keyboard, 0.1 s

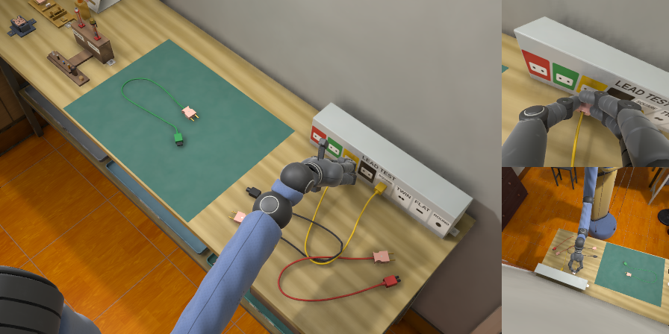R 240 1196 817, 52 64 57, 84 -24 -49, 4, tips 0 -19 177, 15 -2 169, -15 18 176. Base. Camera 1261, 0 83 56, 100 0 0

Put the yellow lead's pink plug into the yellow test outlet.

> d2 r1 w2 x4
